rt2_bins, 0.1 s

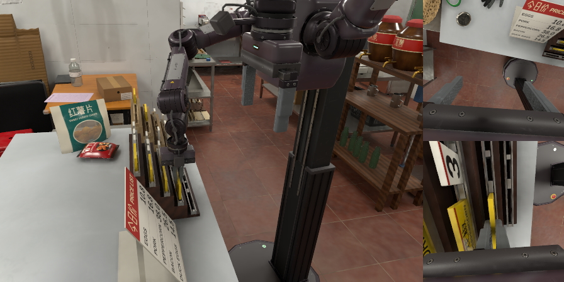R 448 12 126, 0 0 -100, -99 11 0, 7. L 405 454 547, 0 0 -100, 0 -100 0, 110. Base. Camera 664 895 743, -31 -83 -46, -94 34 3

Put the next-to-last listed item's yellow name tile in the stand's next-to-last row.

0 128 128 126 128 128 128 255 128 128 128 128 128 128 0 128 128 128
